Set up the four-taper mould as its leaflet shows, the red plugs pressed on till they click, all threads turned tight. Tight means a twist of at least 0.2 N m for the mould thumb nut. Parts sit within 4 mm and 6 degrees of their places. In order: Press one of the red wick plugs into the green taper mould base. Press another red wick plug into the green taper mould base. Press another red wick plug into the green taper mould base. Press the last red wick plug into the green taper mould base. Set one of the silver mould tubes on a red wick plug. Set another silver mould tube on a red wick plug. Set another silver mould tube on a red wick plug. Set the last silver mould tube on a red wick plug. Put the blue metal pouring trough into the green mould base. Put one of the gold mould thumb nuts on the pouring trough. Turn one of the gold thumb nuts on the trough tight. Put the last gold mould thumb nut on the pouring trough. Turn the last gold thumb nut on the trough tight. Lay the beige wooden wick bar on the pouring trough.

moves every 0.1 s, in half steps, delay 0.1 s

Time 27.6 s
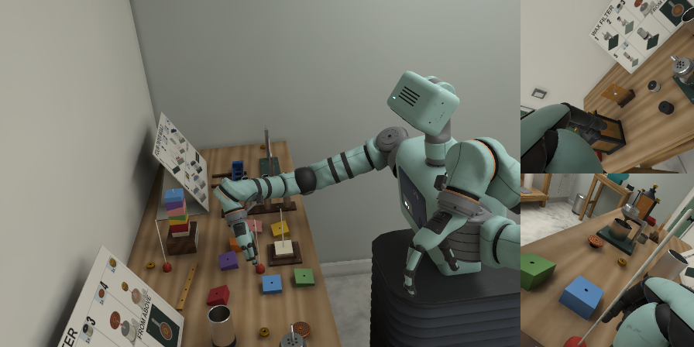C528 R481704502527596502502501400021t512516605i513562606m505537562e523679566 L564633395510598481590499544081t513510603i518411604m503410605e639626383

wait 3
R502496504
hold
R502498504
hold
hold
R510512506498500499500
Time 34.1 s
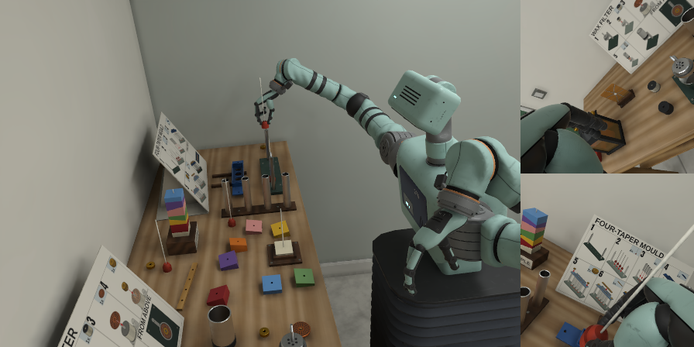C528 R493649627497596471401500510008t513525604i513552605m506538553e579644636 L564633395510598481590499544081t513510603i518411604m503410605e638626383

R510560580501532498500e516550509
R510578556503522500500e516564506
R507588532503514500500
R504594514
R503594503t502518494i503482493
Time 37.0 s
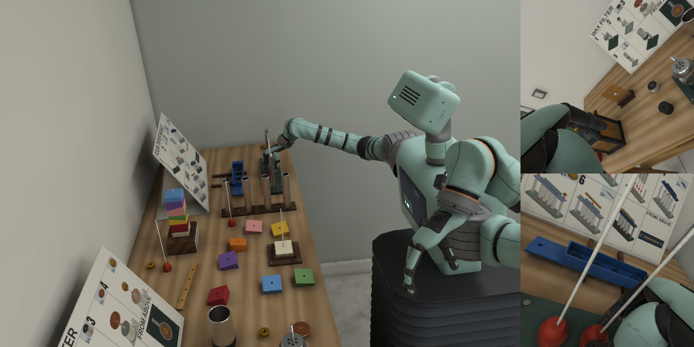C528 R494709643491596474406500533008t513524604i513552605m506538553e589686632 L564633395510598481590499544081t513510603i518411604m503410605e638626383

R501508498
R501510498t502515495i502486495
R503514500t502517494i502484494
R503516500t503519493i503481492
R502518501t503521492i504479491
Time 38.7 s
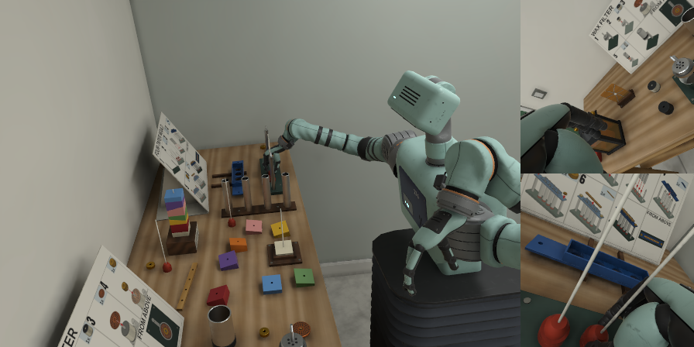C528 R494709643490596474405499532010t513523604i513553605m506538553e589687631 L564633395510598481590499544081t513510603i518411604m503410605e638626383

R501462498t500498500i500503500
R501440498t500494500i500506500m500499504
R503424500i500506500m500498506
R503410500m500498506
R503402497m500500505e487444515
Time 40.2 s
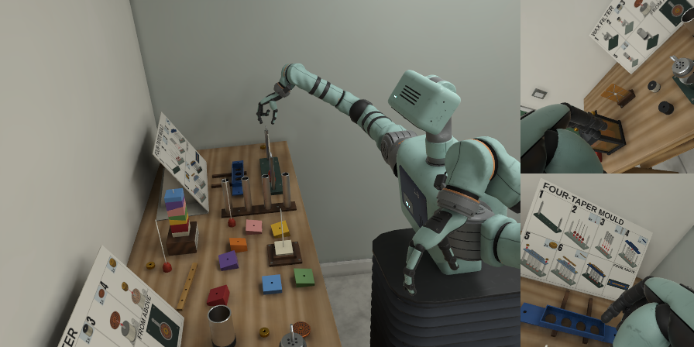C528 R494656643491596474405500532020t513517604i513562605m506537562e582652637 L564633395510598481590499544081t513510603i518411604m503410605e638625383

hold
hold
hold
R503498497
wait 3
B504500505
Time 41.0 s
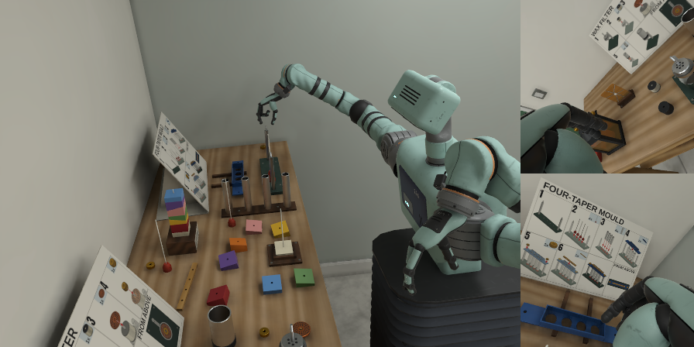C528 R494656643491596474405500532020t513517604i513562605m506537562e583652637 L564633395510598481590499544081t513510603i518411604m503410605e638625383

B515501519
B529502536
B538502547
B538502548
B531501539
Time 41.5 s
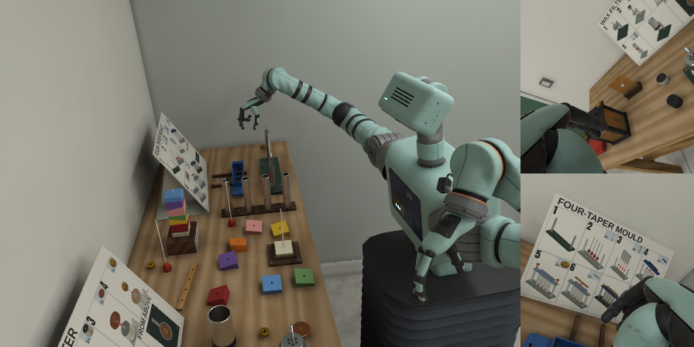C528 R471656629493596473403499523020t513517604i513562605m506537562e559652632 L565633390511598482585500552081t513510603i518411604m503410605e639625384

R511492499500500500500 B517501521
hold
hold
hold
hold
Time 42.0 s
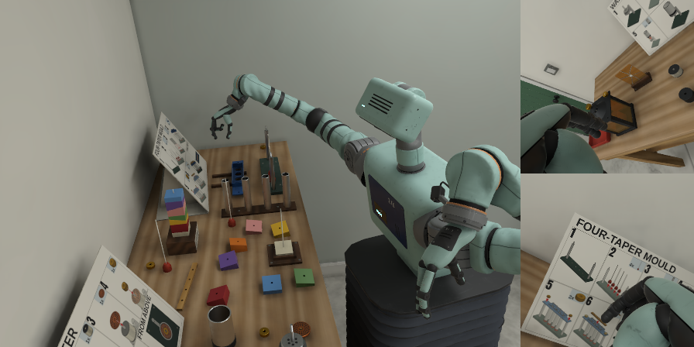C528 R454656616495596473401500516020t513517604i513562605m506537562e542652626 L566633384513598483581500559081t513510603i518411604m503410605e641626385

hold
hold
hold
hold
hold
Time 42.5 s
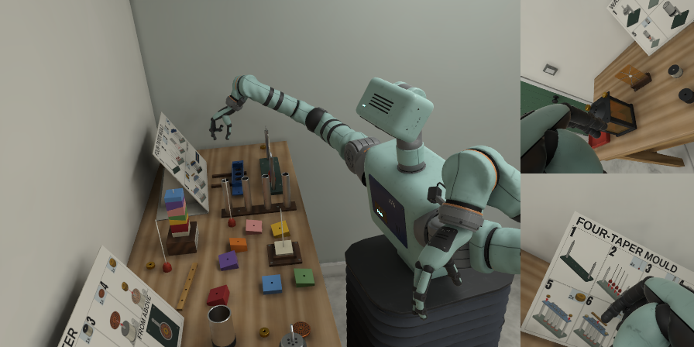C528 R453657616496596473401500516020t513517604i513562605m506537562e542651626 L564633384514598483581499559081t513510603i518411604m503410605e639625385

R494496474500506500500
R479498442500510500500
R468496415500514500500
R464494395500518500500e483430483
R467494398499520502500e466456479
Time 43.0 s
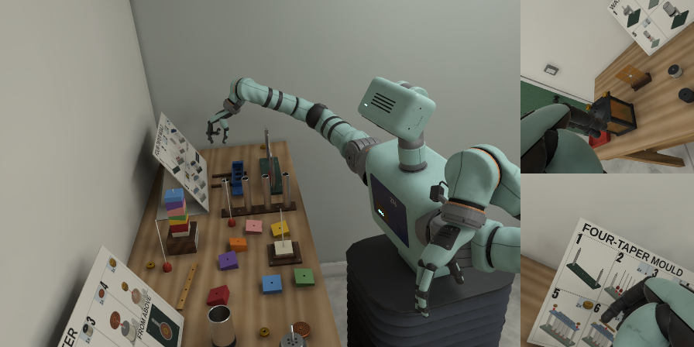C528 R449657605495596473403501523020t513517604i513562605m506537562e540646625 L564633385513598483581499559081t513510603i518411604m503410605e639625384

R472494407499520502500e440508475
R465494402499520502500e419534465
R460496392499520502500e408534450
R459496385500520503500e404528436
R461492385500522503500
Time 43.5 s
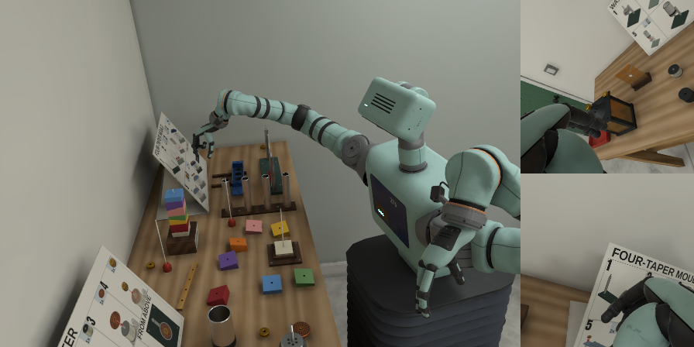C528 R439656578490596475409501541020t513517604i513562605m506537562e523645615 L565633384513598483581499559081t513510603i518411604m503410605e640625384

R464494385499522502500
R463492387500522503500
R462496388500522503500
R463496389499520502500
R463502392499520502500
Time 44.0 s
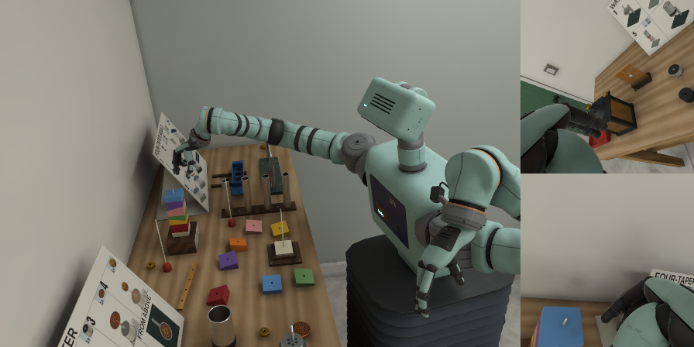C528 R428656546484596478419500559020t513517604i513562605m506537562e500646591 L565633384513598483581499559081t513510603i518411604m503410605e640626385

R463510392499522502500
R465528402499520502500
R471550417500516503500
R480572441500512503500
R487588466499508502500
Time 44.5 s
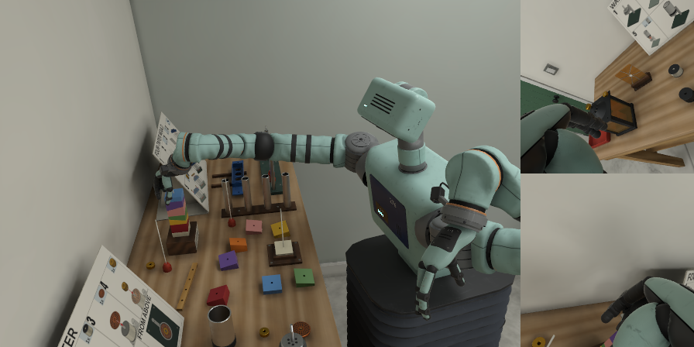C528 R418662518480596482432500573020t513517604i513562605m506537562e490645561 L565633384513598483581499559081t513510603i518411604m503410605e640626385

R495596485
R500596497
R502596504
R503596503
R503586503
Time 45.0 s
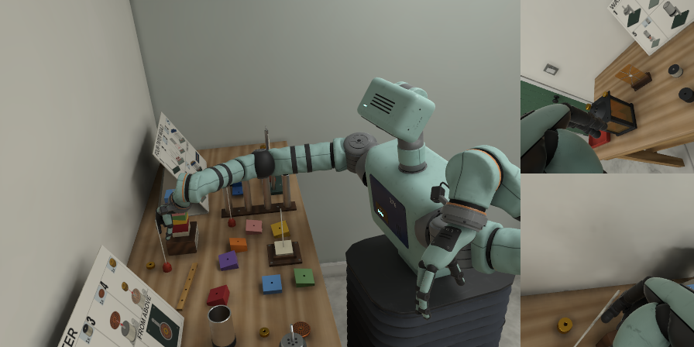C528 R416688512479596482434499575020t513517604i513562605m506537562e490658558 L565633384513598483581499559081t513510603i518411604m503410605e640626385

R503572503
R502546504
R500516503
hold
hold
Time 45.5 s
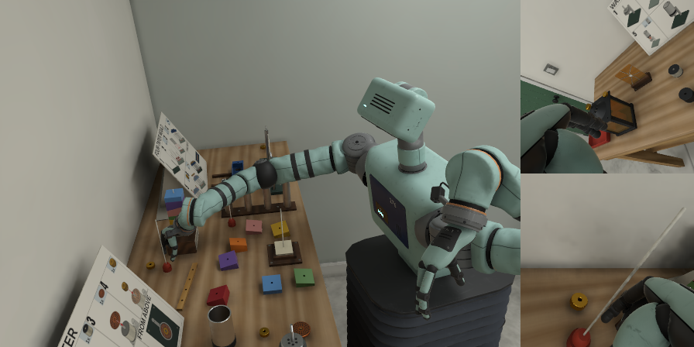C528 R416704512479596482434500575020t513517604i513562605m506537562e491666558 L565633384513598483581499559081t513510603i518411604m503410605e640626385

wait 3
R502496504
hold
hold
R500500503
R494508500
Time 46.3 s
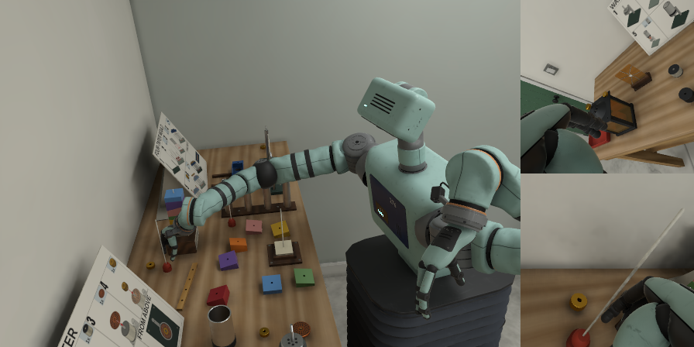C528 R416704513479596482434500575020t513517604i513562605m506537562e491666558 L565633384513598483581499559081t513510603i518411604m503410605e640626385

R489518501
R489524501498502499500
R492526501
R496526502
R500522503
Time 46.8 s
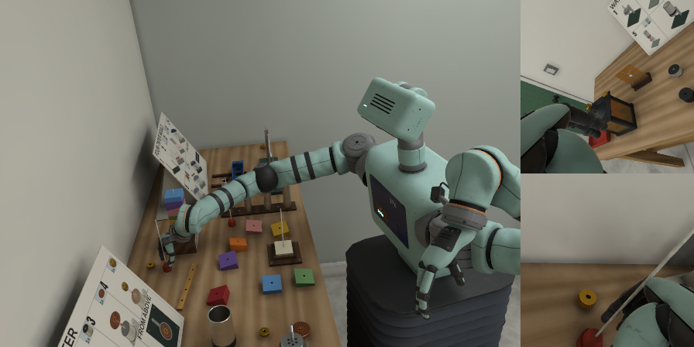C528 R413711512480596482435501576020t513517604i513562605m506537562e492668555 L565633384513598483581499559081t513510603i518411604m503410605e640626385

R503510503
R503502503
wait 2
Rt500503500i500498500
Rt500505500i500496500
Rt500505500i500496500
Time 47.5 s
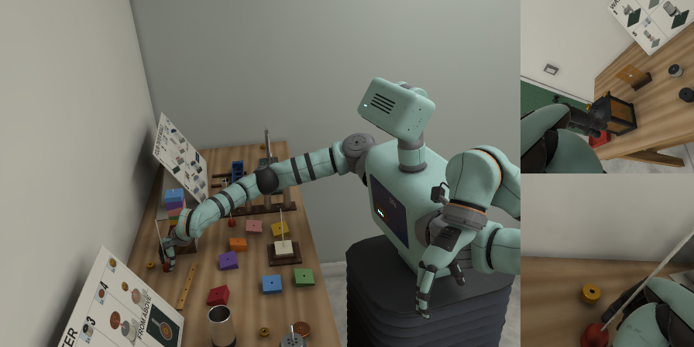C528 R413713512480596482435500576020t513517604i513562605m506537562e492669554 L565633384513598483581499559081t513510603i518411604m503410605e640626385

Rt500504500i500496500
Rt500504500i500496500
Rt500504500i500496500
Rt500503499i500496499
Rt500506498i501494498m500500499
Rt500507498i501492498m500500498
Rm500500497
Rt501507499i501493499
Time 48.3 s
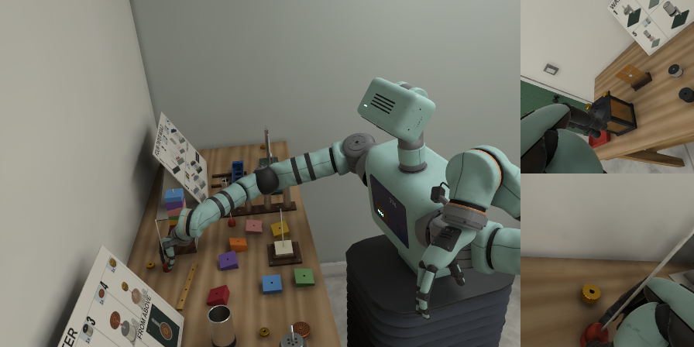C528 R413713512479596482435500576009t513524604i513555605m506537561e492669554 L565633384513598483581499559081t513510603i518411604m503410605e640626385

Rt501508498i501492498m500500498
Rt501510498i501491498
R502494501t500511497i501490497m500500498
R502472501t501512497i502489497
R502446501t501513496i502487496
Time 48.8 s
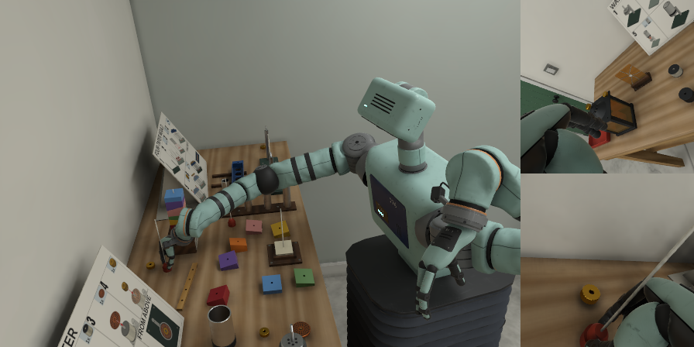C528 R413712512480596482435500576008t513525604i513554605m506537558e492669554 L565633384513598483581499559081t513510603i518411604m503410605e640626385

R503426503m500500498
R503414503t501511497i501489497m500500498e495458503
R503408503m500500498e494452500
R503408505500498500500m500500498
R504408511500496500500m500500498
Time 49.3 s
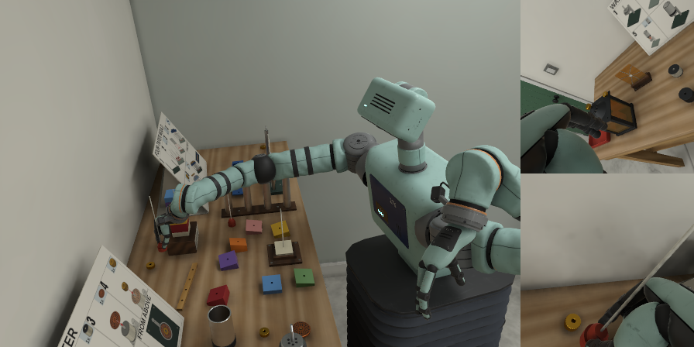C528 R413691512479596482435500576008t513525604i513554605m506537555e490660556 L565633384513598483581499559081t513510603i518411604m503410605e640626385

R504408517500492500500
R509406529500486500500
R514404539500480500500
R517406554498472499500t501512496i501488496m500501499
R521410568498464499500t501515495i502486495
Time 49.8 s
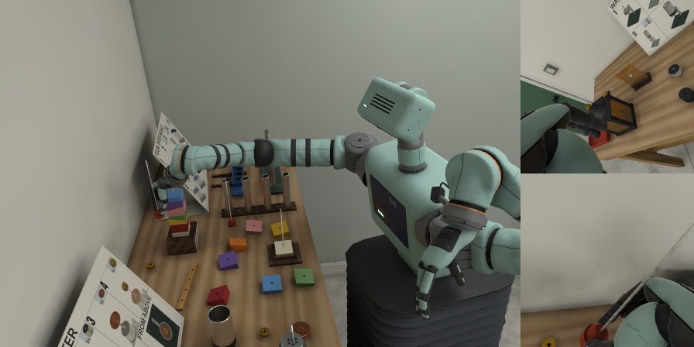C528 R415666519482596479425500566008t513525604i513554605m506537553e490649562 L565633384513598483581499559081t513510603i518411604m503410605e640626385

R524414576500460500500t502517494i503483494
R523418578500460500500t502519493i503481492
R519432567498464499500t502522492i504479491
R515450550498472499500t503524491i505477490
R508472528500486500500t503524490i504477490
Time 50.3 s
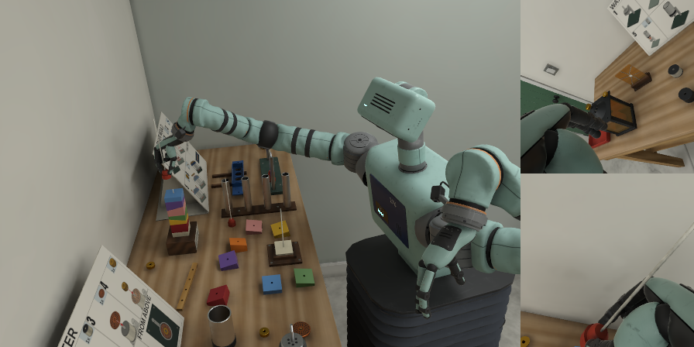C528 R420645538490596473407501536007t513526604i514553605m506538552e495643580 L565633384513598483581499559081t513510603i518411604m503410605e640626385

R503490508
Rt502518494i503484494
Rt501510497i501490497
hold
hold
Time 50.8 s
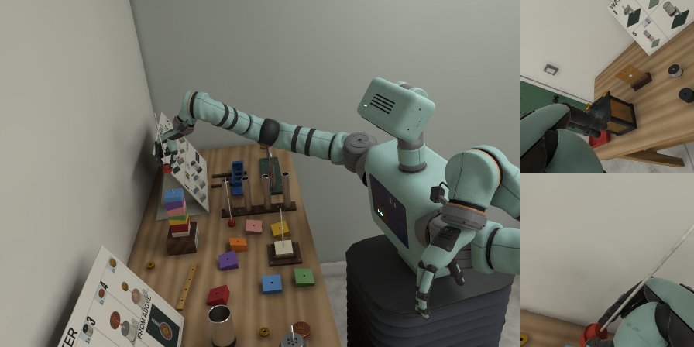C528 R421643540491596473405501533008t513525604i513554605m506538552e496642583 L565633384513598483581499559081t513510603i518411604m503410605e640626385

hold
R504498501
hold
R502498501
hold
hold
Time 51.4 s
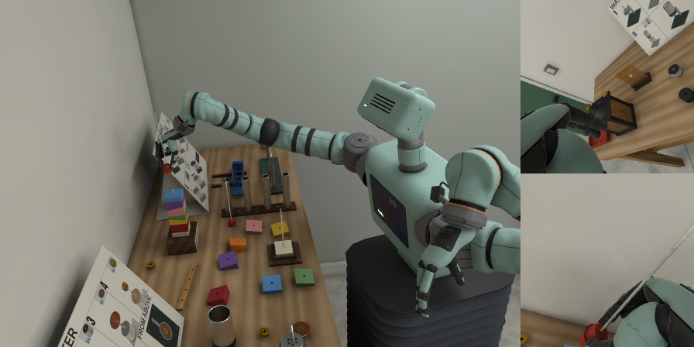C528 R421643540491596473405501533008t513525604i513554605m506538552e496642583 L565633384513598483581499559081t513510603i518411604m503410605e640626385

B500500497
B499498487
B497496472
B494495459
B493493447
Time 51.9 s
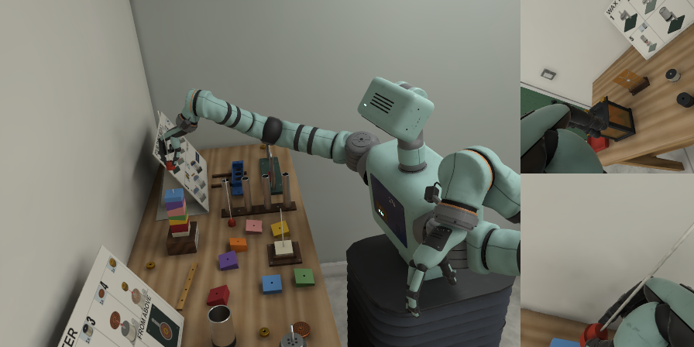C528 R423643548490596474407501537008t513525604i513554605m506538552e500642588 L560633386512598483584499555081t513510603i518411604m503410605e635626384

R506496505 B492492438
B491491432
B490491429
B490491429
B491491432
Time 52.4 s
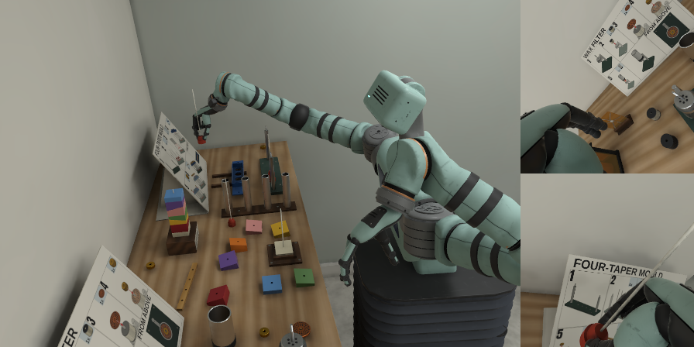C528 R443643594484596477418501558008t513525604i513554605m506538552e528642614 L538633404508598480594499534081t513510603i518411604m503410605e610626384

B492492438
B493493447
B495495459
B497497473
B498498488
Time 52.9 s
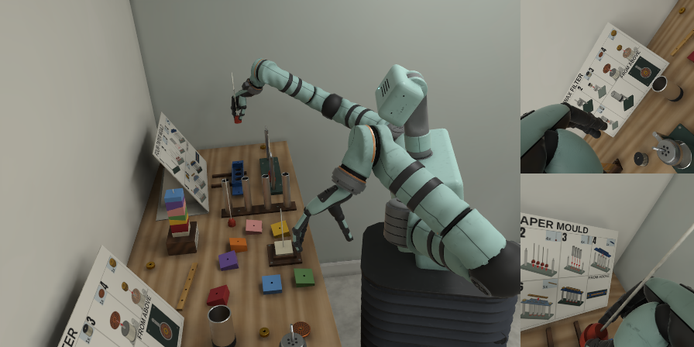C528 R470643631480596480433501574008t513525604i513554605m506538552e557642631 L522633425503598479599499513081t513510603i518411604m503410605e588626389

R500496494501500498500
hold
hold
hold
hold
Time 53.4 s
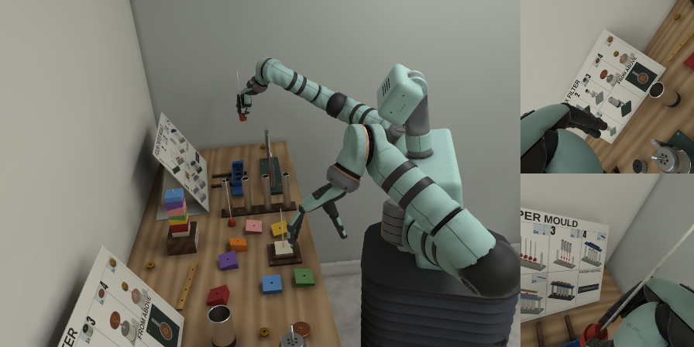C528 R473643633480596481434501575008t513525604i513554605m506538552e560641633 L520633426503598479599499510081t513510603i518411604m503410605e586626390

R520506517500488500500
R537518534500474500500
R552528550499464502500
R563536562498456499500t500513496i502487496
R563550562498456499500t500516495i502484494
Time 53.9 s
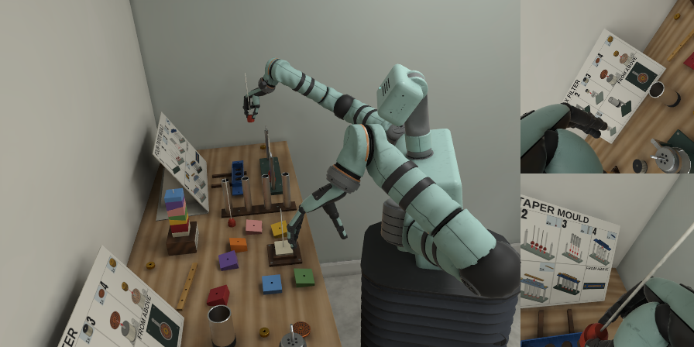C528 R481649641484596478420501560008t513525604i513554605m506538552e568646638 L520633426503598479599499510081t513510603i518411604m503410605e586626390

R554562554500460500500t501518494i503482493
R540574539500470500500t502520493i504480492
R528584526498480499500t502523491i504478490
R517588514498488499500t502524491i503477490
R510586506500494500500t503524491
